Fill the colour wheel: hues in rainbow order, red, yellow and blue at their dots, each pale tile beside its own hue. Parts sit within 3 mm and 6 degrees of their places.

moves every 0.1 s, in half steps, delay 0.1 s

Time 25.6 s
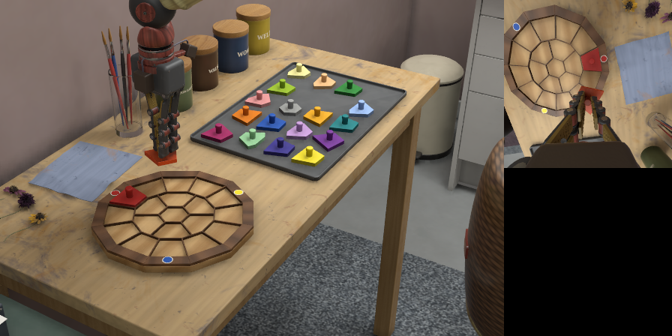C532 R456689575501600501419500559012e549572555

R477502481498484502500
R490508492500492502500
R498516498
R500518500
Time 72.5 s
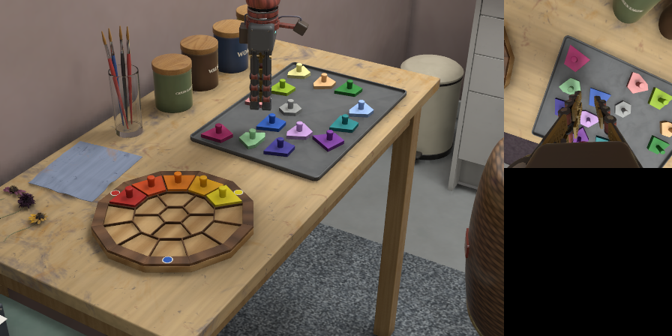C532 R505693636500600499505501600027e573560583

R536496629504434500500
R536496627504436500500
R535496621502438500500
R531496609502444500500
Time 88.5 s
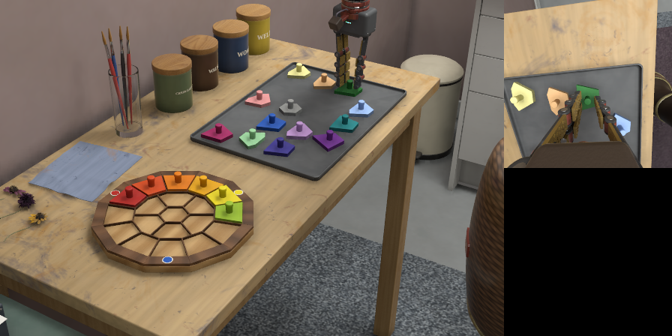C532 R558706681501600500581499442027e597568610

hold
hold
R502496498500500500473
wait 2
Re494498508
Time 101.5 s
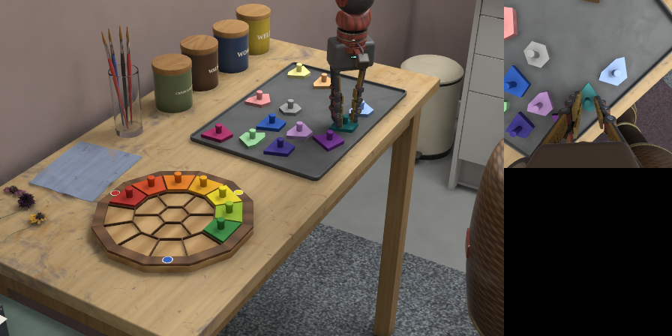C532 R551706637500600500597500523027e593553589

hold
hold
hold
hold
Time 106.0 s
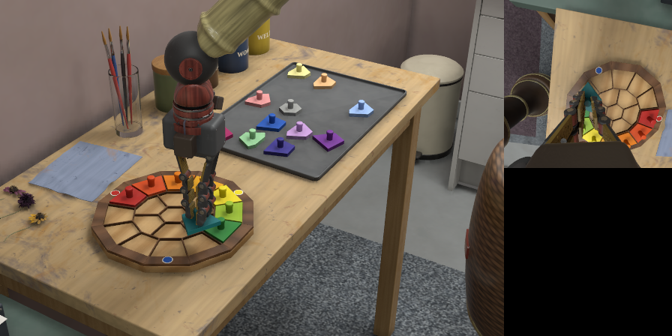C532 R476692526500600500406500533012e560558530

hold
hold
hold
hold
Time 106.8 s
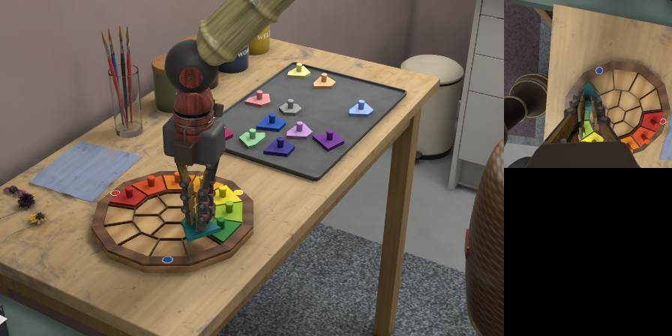C532 R476695527500600500406500533012e559559530

hold
R504496504
hold
R504496504
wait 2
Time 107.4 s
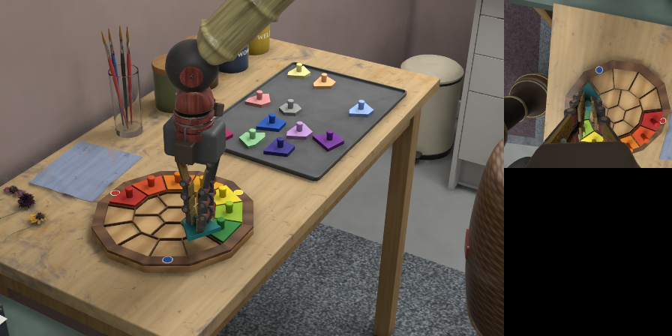C532 R476695527500600500406500533012e559559530

hold
R502506502
R502518502500498500500
R502528502
R502528502
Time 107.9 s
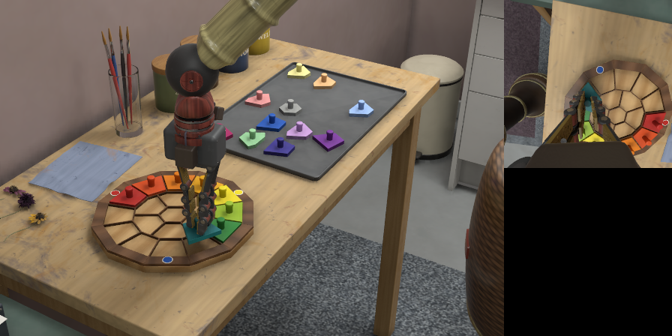C532 R477698527500600500405500533012e558560530

R502522502
R504518502
R502512502
R502506500
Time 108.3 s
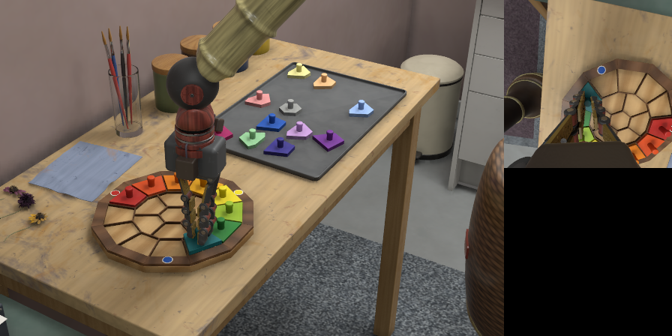C532 R477703527500600500405500532012e556563530

R502502502
R502498502
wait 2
R502496502500500500515
hold
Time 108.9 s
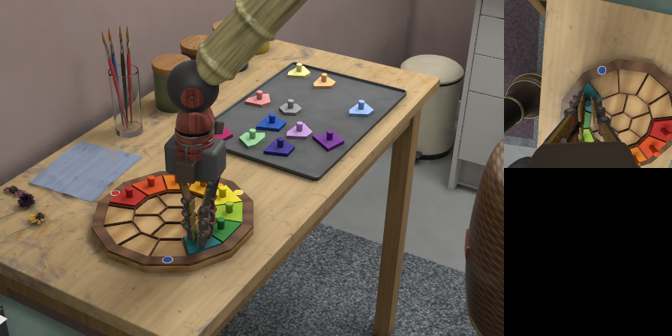C532 R477704527500600500405500532012e555564530

hold
hold
hold
hold
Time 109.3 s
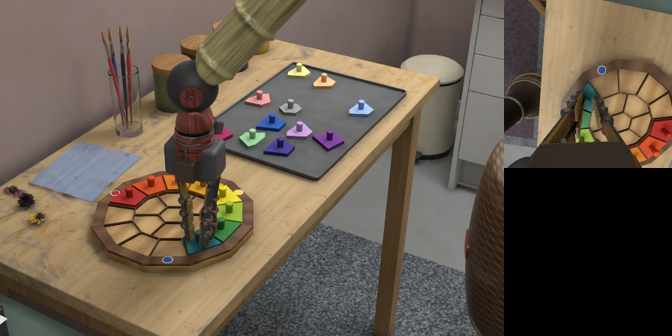C532 R476704527500600500405500532024e555564530

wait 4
R502492500
R502484502
R504470504500502500500
R506458510500504500500
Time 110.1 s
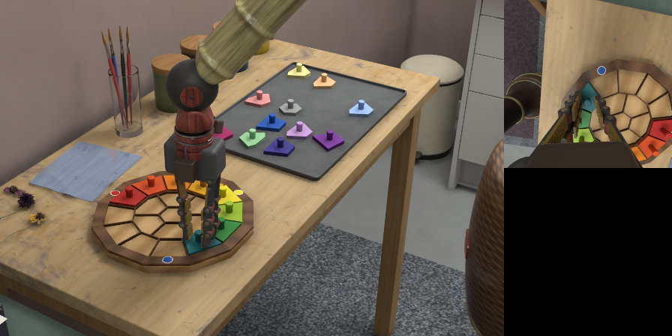C532 R476703527500600500405500532027e556563530

R511452526500512500500
R515456544500522500500
R522470567500534500500
R528484585500544500500
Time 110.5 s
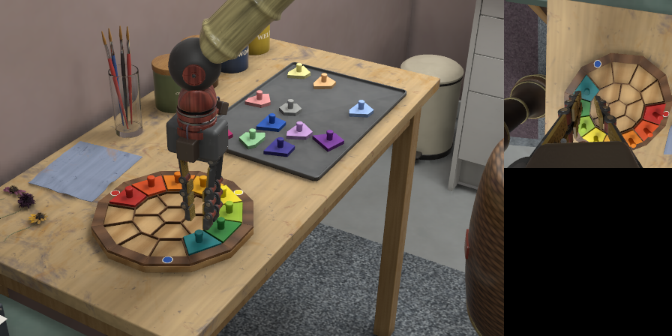C532 R478695531500600500408500540027e560558533

R535494607500556500500
R540496623500564500500
R542496635500570500500
R544496637500572500500
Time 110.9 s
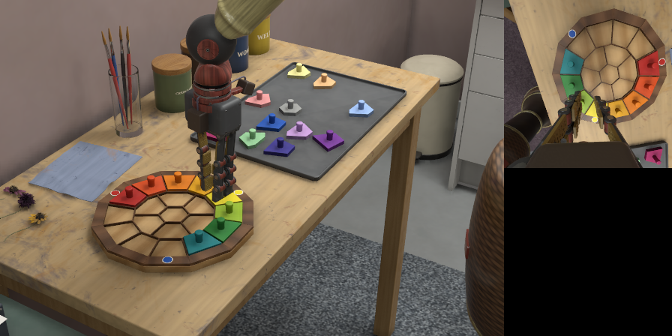C532 R484693551500600500429500570027e564555542

R544496637500572500500
R546496637500572500500
R546498639502572498500
R544496639502572498500
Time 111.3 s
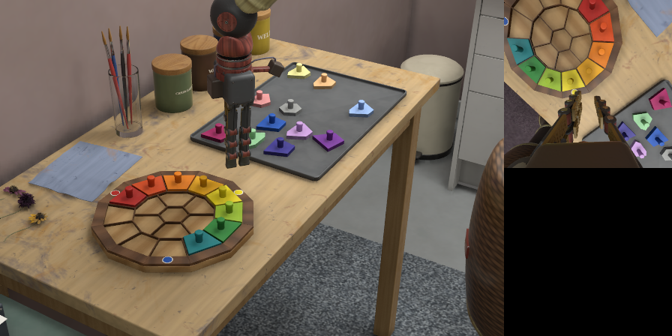C532 R492693578500600499471501596027e568554556

R542498639502572500500
R544498637502572500500
R544496635502570500500
R542494629502568500500
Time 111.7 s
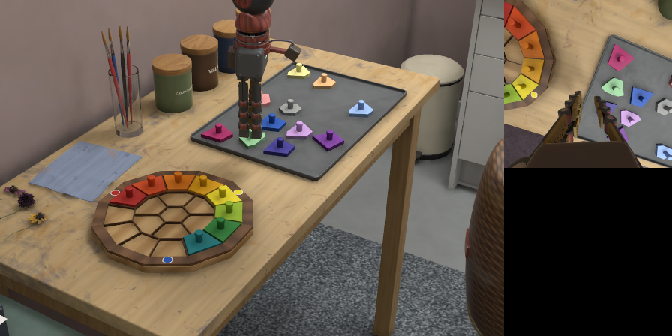C532 R501694606500600499521501598027e572555570

R537496613502562500500
R531496597502552500500
R524496573502540500500
R517498552502528500500
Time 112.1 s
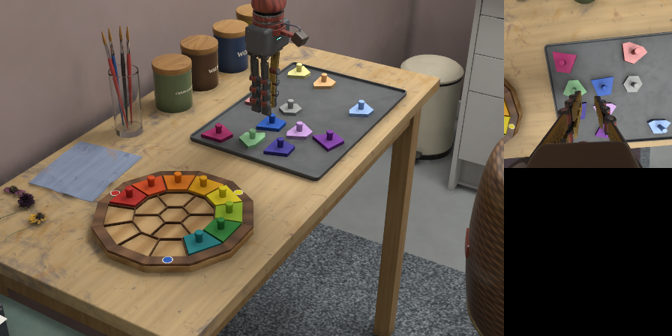C532 R508693630500600500561500580027e575558581

R511502530502518500500
R506508512
R504514504
R502518500500500500500
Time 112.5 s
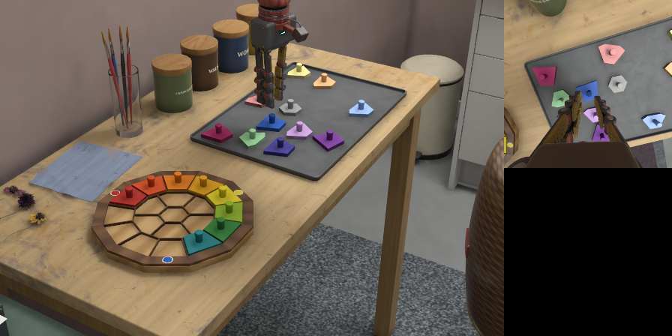C532 R510695638500600500572500570027e576560585

R500520498
R500518498
R502510496
hold
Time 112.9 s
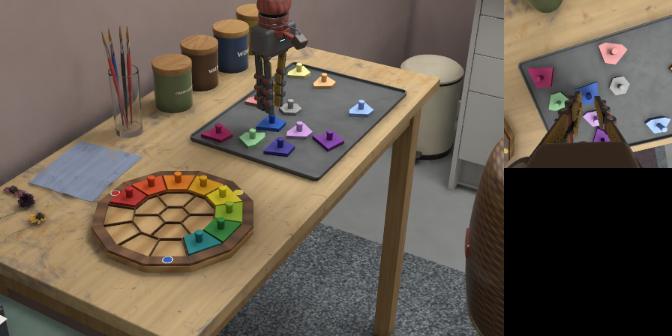C532 R510699638500600500572500570027e574563587

hold
hold
hold
hold
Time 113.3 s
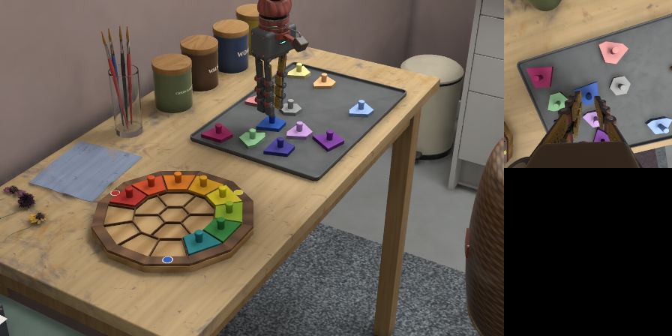C532 R510700638500600500572500570027e574563587

hold
R500496496
hold
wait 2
R502508498
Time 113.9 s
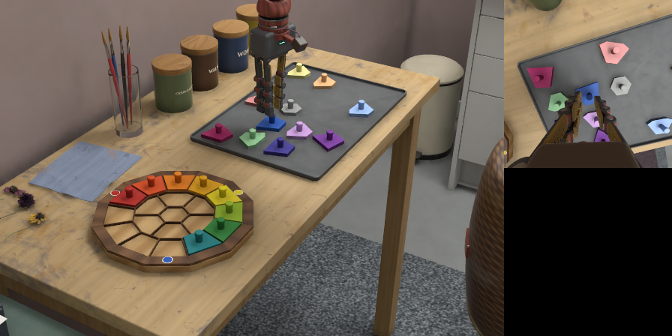C532 R510700638500600500572500570027e574563587

R502518500
R502526502
R502524502
R502518498
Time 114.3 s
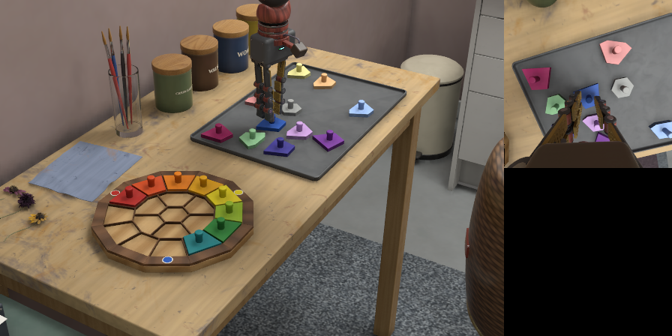C532 R510704638500600500572500570027e573565588

R502510498
R502502498
hold
R502496498
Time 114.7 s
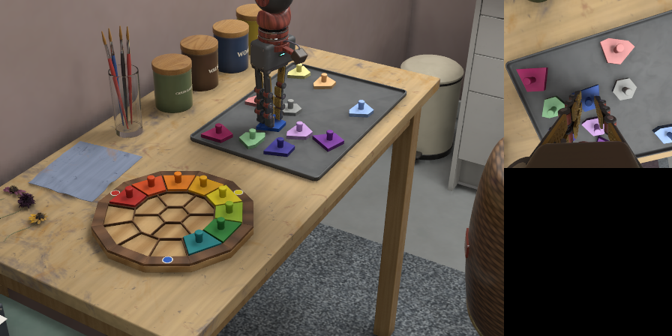C532 R510707638500600500572500570027e572567589

R500494498502500500473
hold
R502496496500500500500
R502496498
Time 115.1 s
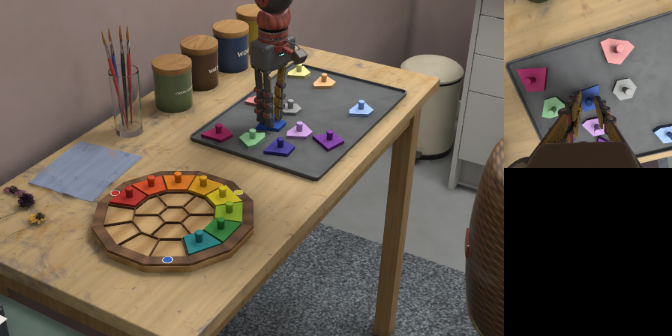C532 R510706638500600500572499570025e572567588

hold
hold
hold
hold
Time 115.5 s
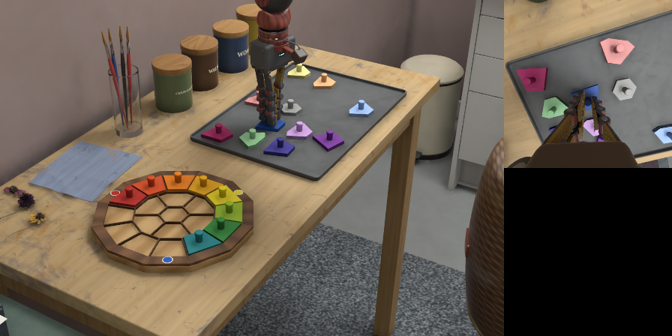C532 R510706638500600500572500570012e572567588

hold
hold
R502490498
R502478498
R500458494
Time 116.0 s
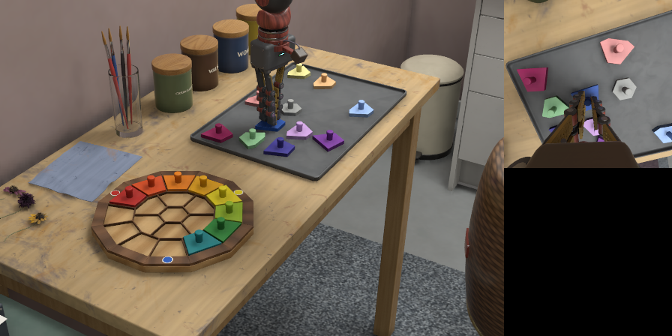C532 R510706638500600500572500570012e572567588

R498440488500496500500
R493430472500486500500
R485432454500478500500
R474448431500466500500
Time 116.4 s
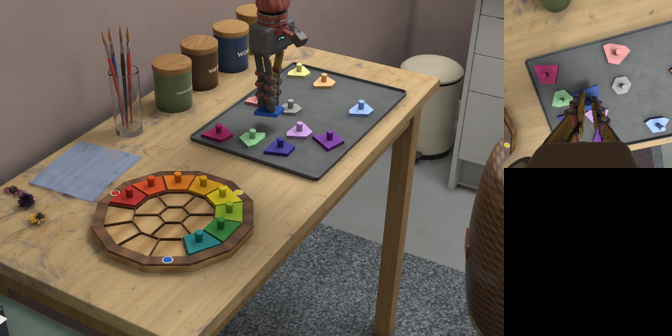C532 R509695635500600500567500574012e575561585

R465466409500454500500
R457482387500442498500
R450494371500434498500
R446496361500430500500
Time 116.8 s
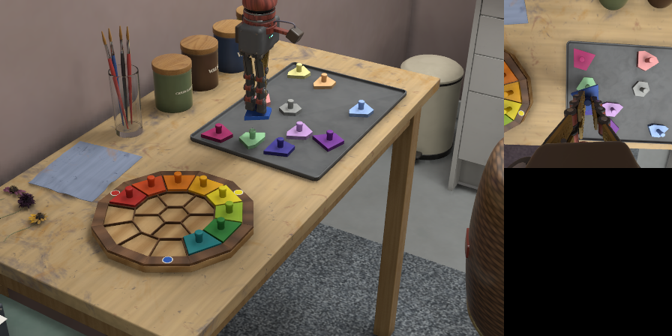C532 R501689616500600501539499592012e574555575

R444498358498428500500
R446496357498426500500
R444496358498424500500
R444496358498426502500
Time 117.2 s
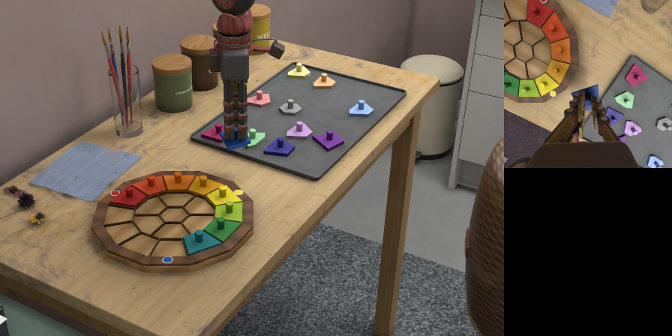C532 R490689588501600501489499599012e569554561

R444496358498426502500
R444498358498426502500
R444496360500426500500
R446498361500428500500
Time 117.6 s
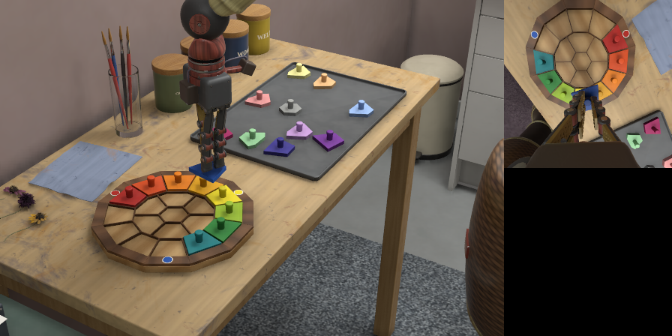C532 R478689560500600501441500581012e563556548

R448496367498430500500
R455496383498438502500
R461496401498446502500
R472498425498458502500
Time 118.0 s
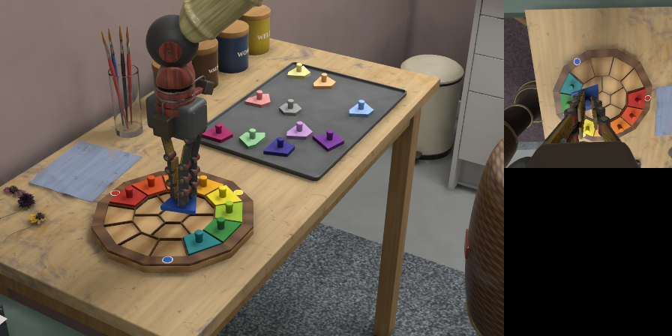C532 R468689534500600501411500546012e557560535

R478496445498470502500
R487502468498482500500
R496508486
R502516498498498500500
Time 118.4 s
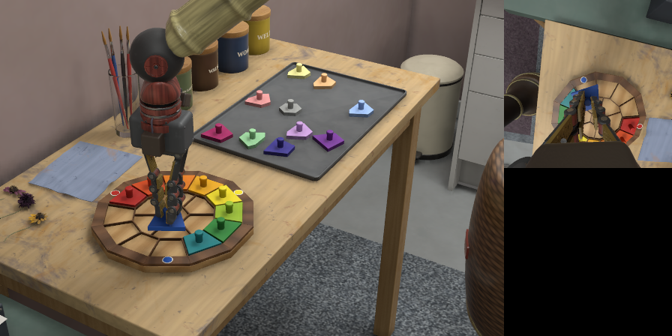C532 R464690524500600501404500528012e554564529

R502518500
R502520502
R502518502
R502510502
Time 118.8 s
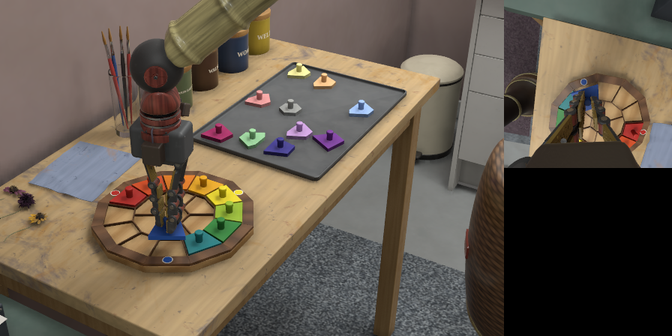C532 R464694523500600500404500528012e552566529

hold
hold
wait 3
R502496504
hold
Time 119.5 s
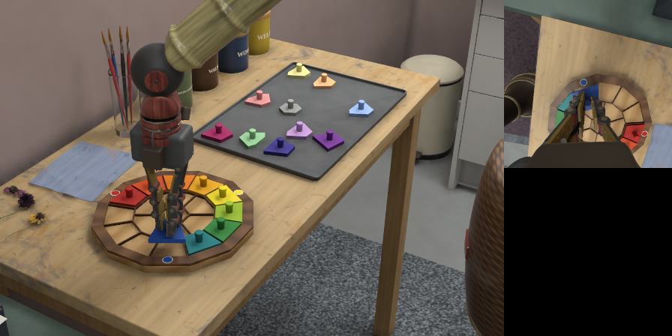C532 R464695523500600500404500528012e552567529

R504496504
hold
hold
hold
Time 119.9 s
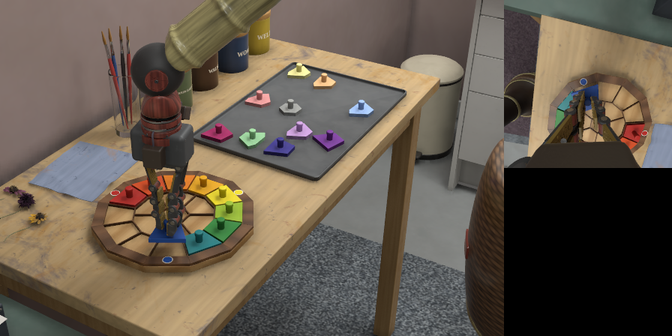C532 R464696524500600500404500528012e552567529

R502506502
R502516502500498500500
R502526502
R502528502
R504524502
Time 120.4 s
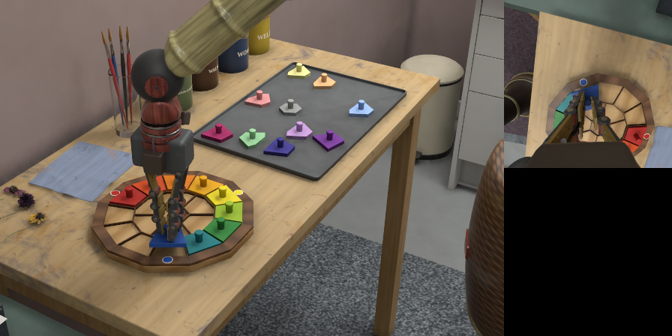C532 R464699524501600500404501527012e551569529

R504518502
R504512502
R504508502
hold
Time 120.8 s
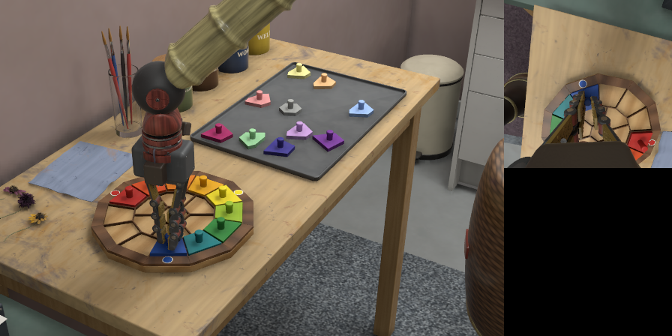C532 R464704524500600500404500527012e549571529

hold
R502498500500500500515
hold
hold
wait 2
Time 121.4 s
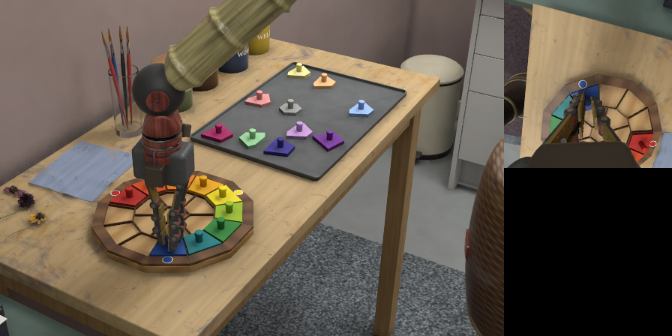C532 R464704524500600500404500527013e549572529

Re490502500
hold
hold
R502496502
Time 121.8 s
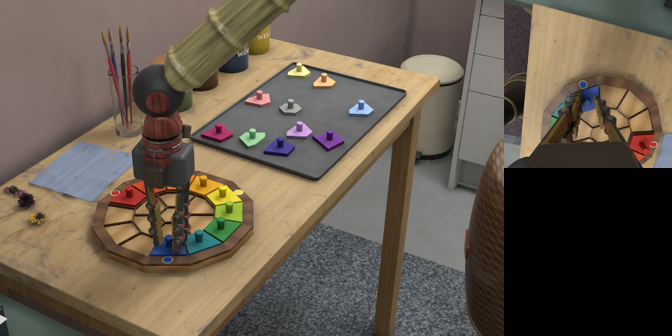C532 R464704524500600500404500527027e549571529

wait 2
R502490502
R504484502
R504468504500502502500
R508458510500504500500
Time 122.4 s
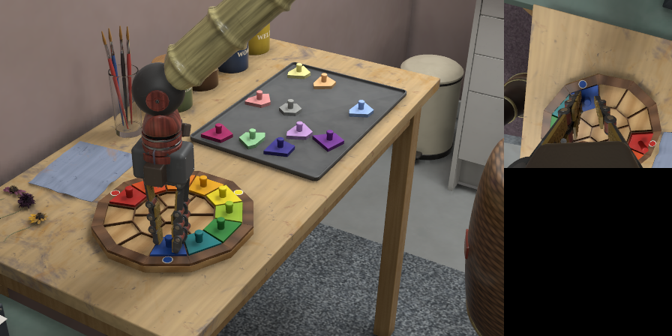C532 R464703524500600500404500527027e549571529

R515452524500510500500
R525458539500518500500
R536468559500530500500
R546482577500540500500
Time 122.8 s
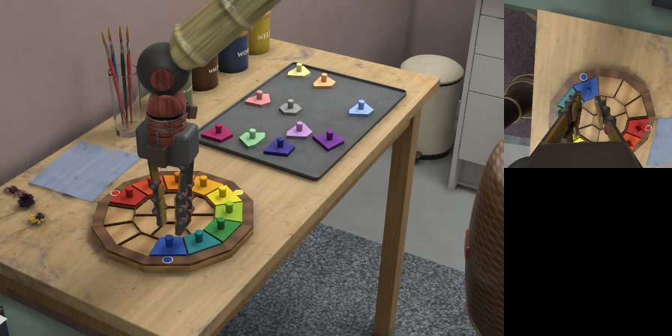C532 R466695528500600500406500534027e553565531

R557492598500550500500
R565496610500558500500
R571496620500562498500
R574496622500564498500
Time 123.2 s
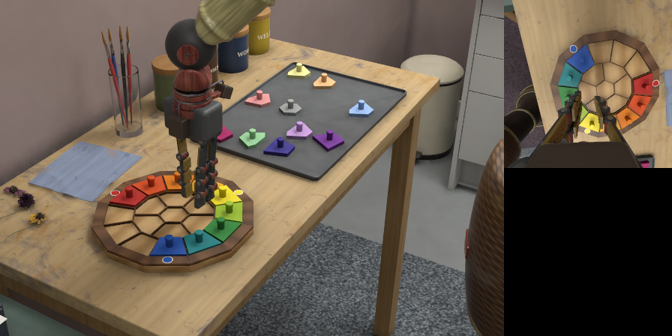C532 R476694546499600500422499562027e560558540

R572496624500564500500
R574498624500564500500
R574496626500564500500
R574496626500564498500
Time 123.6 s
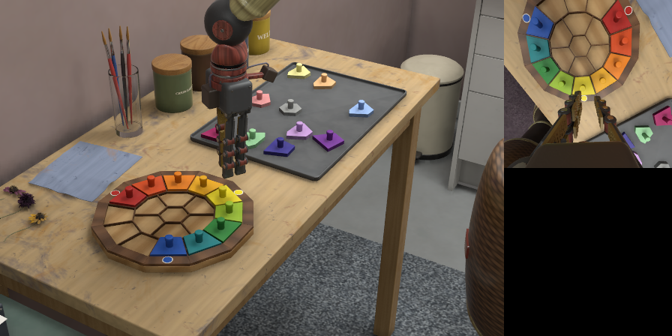C532 R491693570499600500457500590027e568553552

R572496622502564498500
R567498618502562498500
R561498604502554500500
R553496591502546500500
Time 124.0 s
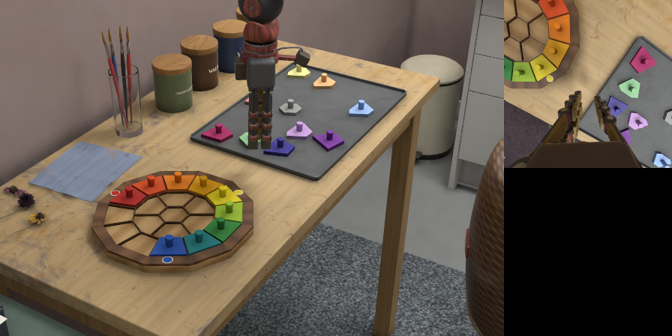C532 R505693594500600499500501600027e575551563

R542496567502536500500
R531498549502526498500
R519504527502516498500
R508510514
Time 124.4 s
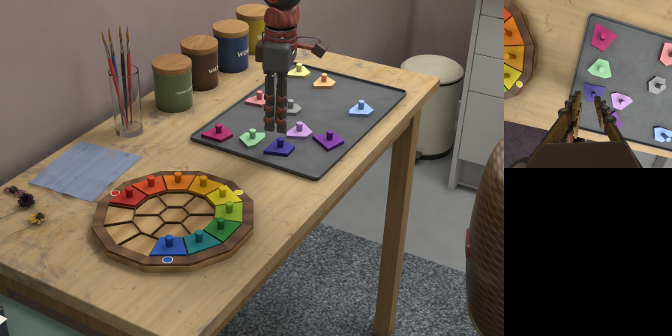C532 R513693609499600500526501596027e579550571

R504516502
R502518498500500500500
R502518498
R500516498
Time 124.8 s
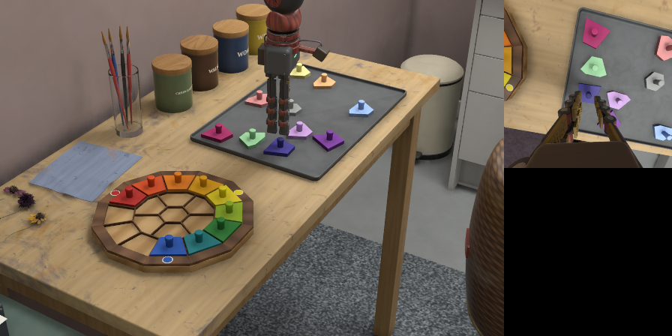C532 R514697611500600500529500596027e578552572

R502510498
hold
hold
hold
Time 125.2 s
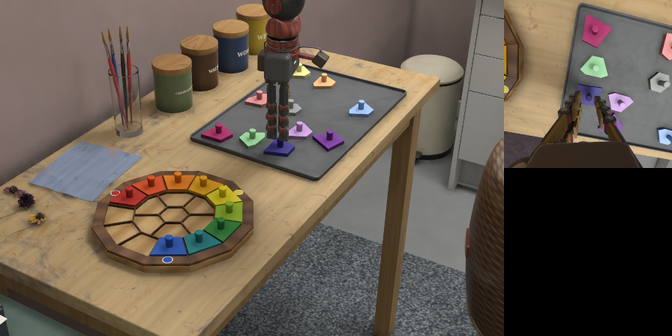C532 R514700611500600500529500596027e577554573

hold
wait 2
R500498496
hold
hold
